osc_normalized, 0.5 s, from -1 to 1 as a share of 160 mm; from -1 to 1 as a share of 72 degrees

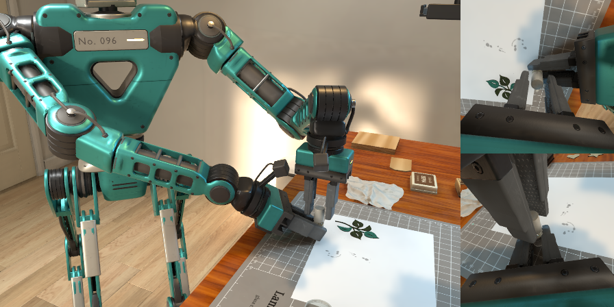R 456 337 24, 28 85 -45, 95 -31 0, 19. L 456 340 67, 0 0 -100, -72 -70 0, 30. Camera 1064 -43 452, -88 29 -36, 31 95 1

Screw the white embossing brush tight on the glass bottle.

[0.000, 0.000, 0.000, 0.000, 0.000, 0.000, 0.99, 0.001, 0.001, -0.002, -0.005, 0.003, 0.000, 1.00]
